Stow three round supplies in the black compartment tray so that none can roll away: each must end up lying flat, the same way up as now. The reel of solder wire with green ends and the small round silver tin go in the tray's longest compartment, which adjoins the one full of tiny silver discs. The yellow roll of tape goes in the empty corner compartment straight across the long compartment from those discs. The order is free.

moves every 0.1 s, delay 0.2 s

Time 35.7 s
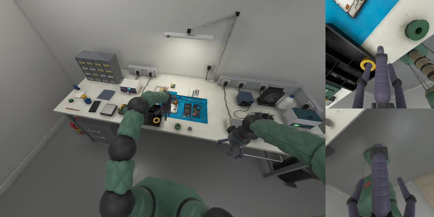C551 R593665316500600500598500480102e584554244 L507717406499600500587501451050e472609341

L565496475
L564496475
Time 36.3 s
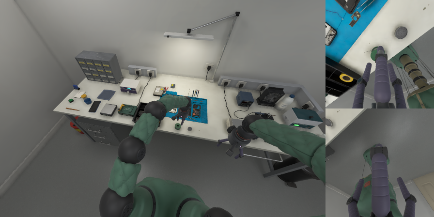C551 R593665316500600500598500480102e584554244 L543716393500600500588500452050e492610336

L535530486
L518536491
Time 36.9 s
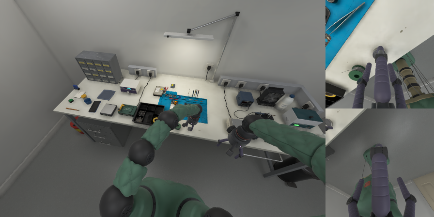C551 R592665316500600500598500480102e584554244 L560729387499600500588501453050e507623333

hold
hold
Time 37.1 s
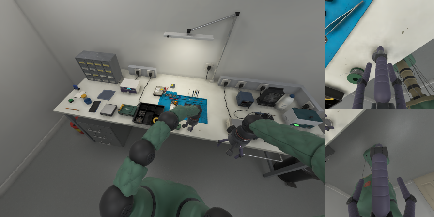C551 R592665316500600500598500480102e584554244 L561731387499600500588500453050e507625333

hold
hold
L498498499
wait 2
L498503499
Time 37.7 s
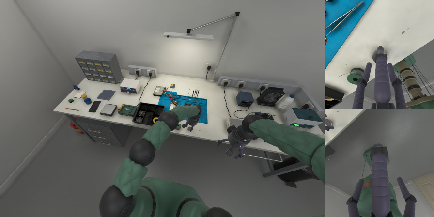C551 R592665316500600500598500480102e584554244 L560731387500600500588500453050e507626333

L499508499
L499510499
L499509500
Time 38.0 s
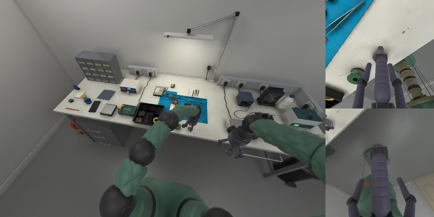C551 R592665316500600500598500480102e584554244 L560731387500600500588500453050e507626333

hold
hold
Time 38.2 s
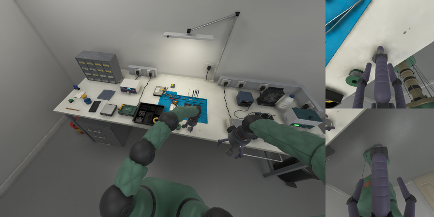C551 R592665316500600500598500480102e584554244 L560733387500600500588500453050e507627333

hold
hold
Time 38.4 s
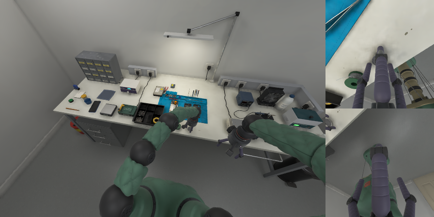C551 R592665316500600500598500480102e584554244 L560735387500600500588500453050e507629333

L499498499500500499480
hold
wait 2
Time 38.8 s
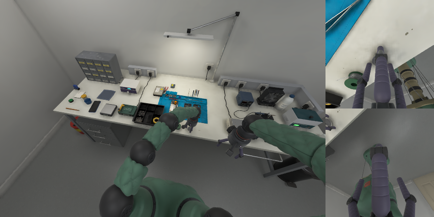C551 R592665316500600500598500480102e584554244 L560735387500600500588500453050e507629333

hold
hold
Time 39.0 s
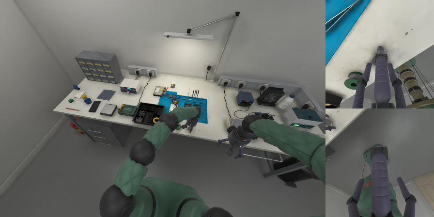C551 R592665316500600500598500480102e584554244 L560735387500600500588500453049e507628333

hold
hold
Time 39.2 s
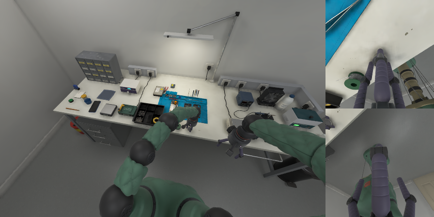C551 R592665316500600500598500480102e584554244 L560735387500600500588500453036e507628333

L499491499
L499479499
L496464500
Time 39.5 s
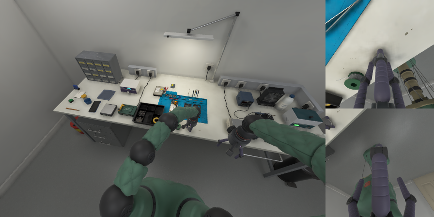C551 R592665316500600500598500480102e584554244 L560735387500600500588500453035e507628333

L491453501
L479454503
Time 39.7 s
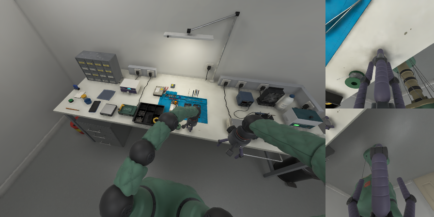C551 R592665316500600500598500480102e584554244 L560733387500600500588500453035e507627333

L463462507
L447476510
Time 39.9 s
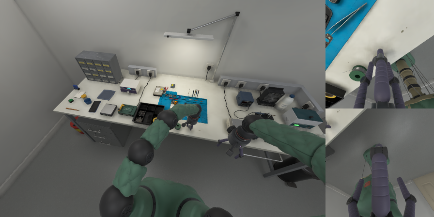C551 R592665316500600500598500480102e584554244 L559726387501600500588500453035e505621333

L437487513
L433494514
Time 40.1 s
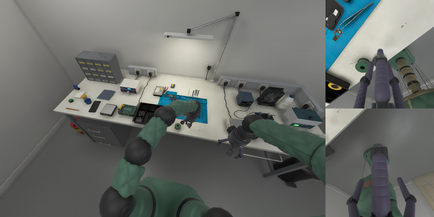C551 R592665316500600500598500480102e584554244 L555719388501600500588500453035e501614333

L432497515
L432498514
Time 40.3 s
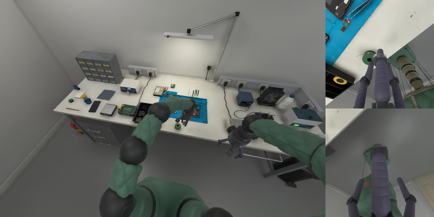C551 R592665316500600500598500480102e584554244 L545716390501600500588499453035e494609334

L432498514
L432498514
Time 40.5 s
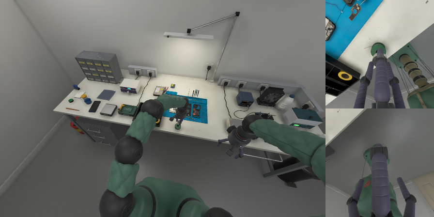C551 R592665316500600500598500480102e584554244 L534716393501600500588499453035e487606336

L432498514
L431499514
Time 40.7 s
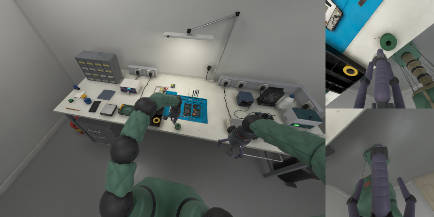C551 R593665316500600500598500480102e584554244 L522716395501600500588499453035e479604337

L432498515
L432499514
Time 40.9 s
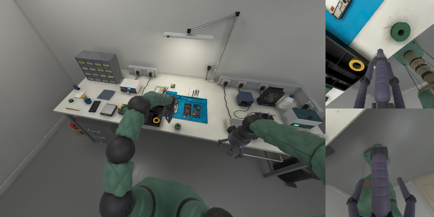C551 R593665316500600500598500480102e584554244 L511716398501600500588499453035e472603338

L432499514
L433501514
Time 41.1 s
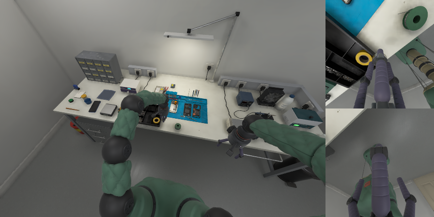C551 R593665316500600500598500480102e584554244 L500716400501600500588499453035e466602338

L434505514
L444511512
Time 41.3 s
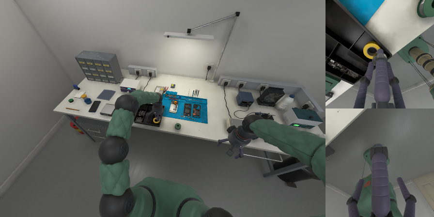C551 R593665316500600500598500480102e584554244 L488716403501600500588499453035e459602338

L458516508
L475516504
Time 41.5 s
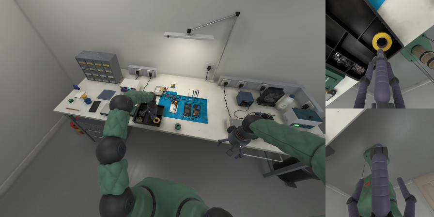C551 R593665316500600500598500480102e584554244 L477716405501600500588499453035e453603339

hold
hold
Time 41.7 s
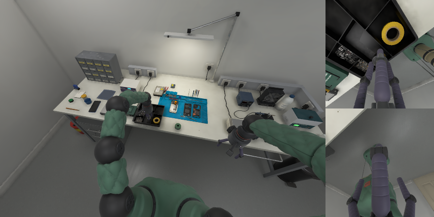C551 R593665316500600500598500480102e585554244 L469719407501600500588499453035e449606339

L500499499
hold
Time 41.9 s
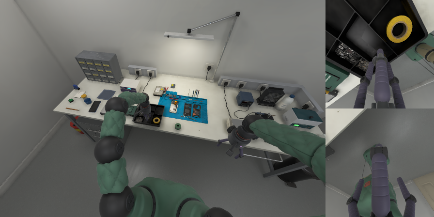C551 R593665316500600500598500480102e585554244 L466722408501600500588499453035e448608340

hold
hold
hold
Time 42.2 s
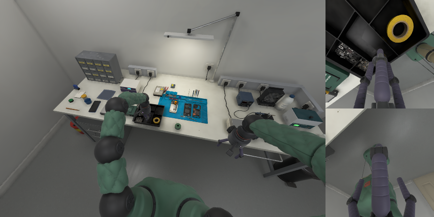C551 R593665316500600500598500480102e584554244 L466722408500600500588500453035e448608340

L501499499
L502499499
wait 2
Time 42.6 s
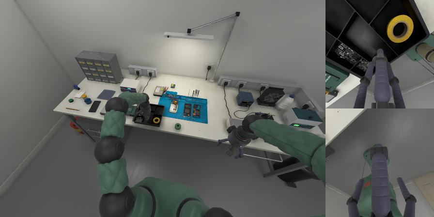C551 R593665316500600500598500480102e584554244 L466722408500600500588500453035e448608340

hold
L499507499
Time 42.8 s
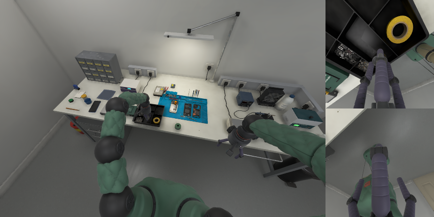C551 R593665316500600500598500480102e584554244 L467722408500600500588500453035e448608340

L499517499
L499525499
L499526499
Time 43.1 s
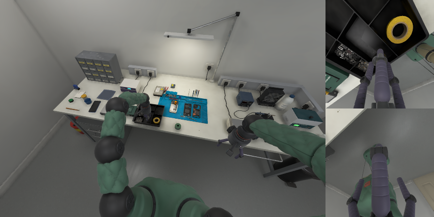C551 R593665316500600500598500480102e584554244 L467723408500600500588500453035e448608340

L499522499
L499515499501500501510
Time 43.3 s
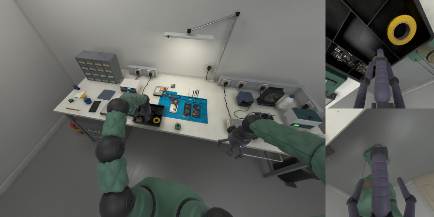C551 R593665316500600500598500480102e584554244 L466727408500600500588499453035e448612341

L500508499501500501506
L500502499
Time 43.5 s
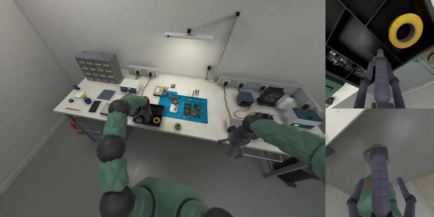C551 R593665316500600500598500480102e584554244 L466731408501600500588499453035e449615342

hold
hold
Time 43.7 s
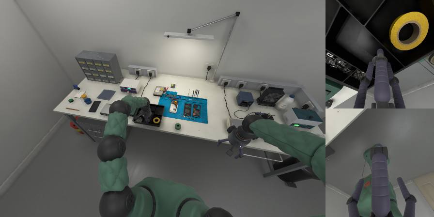C551 R593665316500600500598500480102e584554244 L466734408500600500588500453035e449616342

hold
hold
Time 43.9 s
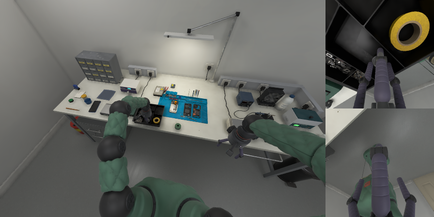C551 R593665316500600500598500480102e584554244 L466734408500600500588500453042e449616343

hold
hold
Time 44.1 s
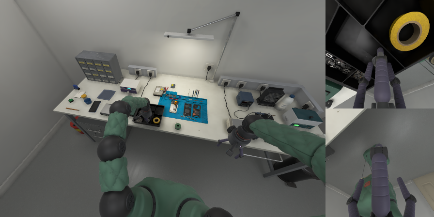C551 R593665316500600500598500480102e584554244 L466734408500600500588500453042e449616343

hold
L500485499
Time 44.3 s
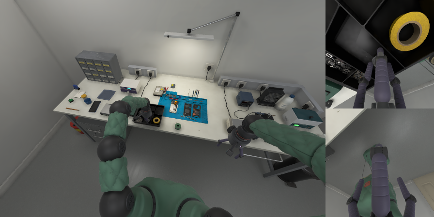C551 R593665316500600500598500480102e584554244 L466734408500600500588500453042e449616343

L501472499
L506460498
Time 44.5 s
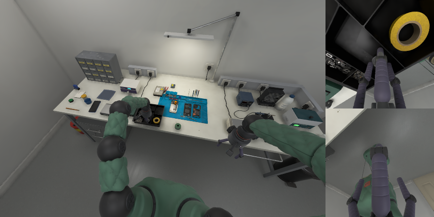C551 R593665316500600500598500480102e584554244 L466734408500600500588500453042e449616343

L515458495500500500526
L532466491e515475497
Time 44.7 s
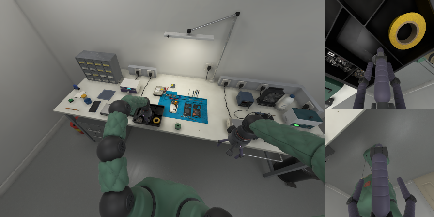C551 R593665316500600500598500480102e584554244 L466731408500600500588501453042e449614342

L548475488
L559486484
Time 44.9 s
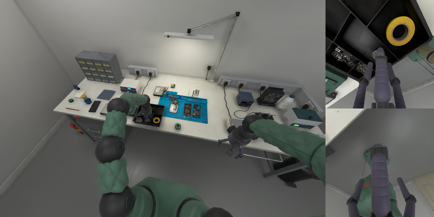C551 R593665316500600500598500480102e585554244 L468724407500600501588501453042e449609340

L564492483
L566495483
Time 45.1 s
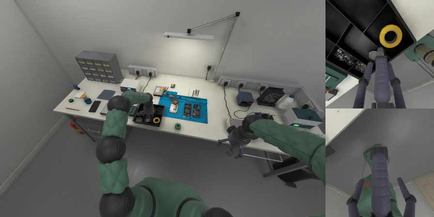C551 R593665316500600500598500480102e585554244 L475719406500600501588501453047e453604340

L567496482
L567496483
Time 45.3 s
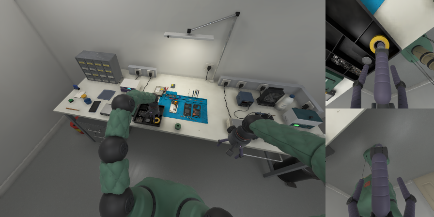C551 R593665316500600500598500480102e584554244 L486717403499600500588501453068e458603339

L566497482
L566498483
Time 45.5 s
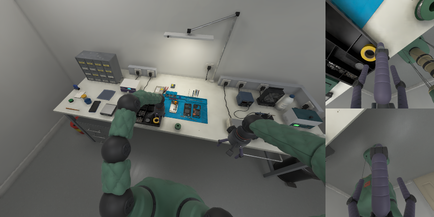C551 R593665316500600500598500480102e584554244 L497717401499600500588501453068e465602339

L565501484500500499500
L560509484
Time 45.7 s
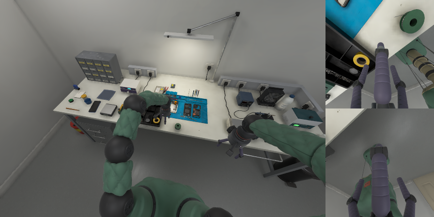C551 R593665316500600500598500480102e584554244 L508717398499600500588501453068e471603338

L551518486
L535525490
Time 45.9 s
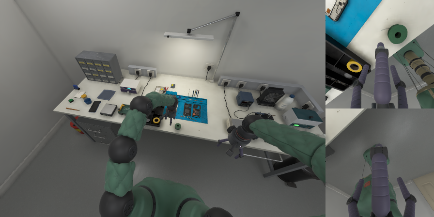C551 R593665316500600500598500480102e584554244 L520717395499600500588501453068e478604338

L519527494
L507519498
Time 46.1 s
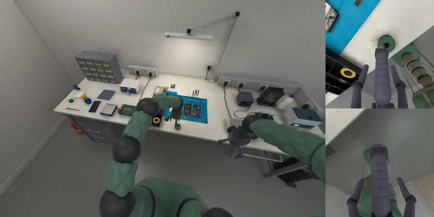C551 R593665316500600500598500480102e584554244 L529719393499600500588501453068e485607337

L501509499
hold
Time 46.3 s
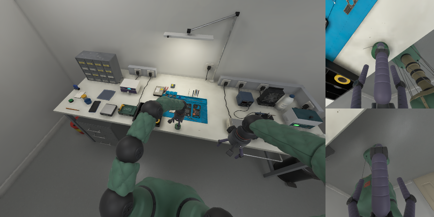C551 R592665316500600500598500480102e584554244 L534724392499600500588501453068e488611338

hold
hold
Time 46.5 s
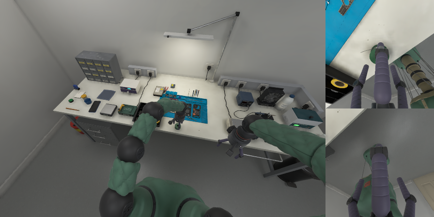C551 R592665316500600500598500480102e584554244 L534727392500600500588500453068e489613338

hold
L498498500
L497498500
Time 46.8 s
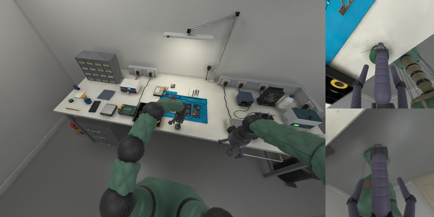C551 R593665316500600500598500480102e584554244 L534727392500600500588500453068e489613338

hold
hold
hold
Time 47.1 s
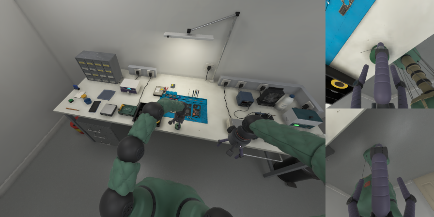C551 R593665316500600500598500480102e584554244 L534727392500600500588500453068e489613338

hold
L500505499
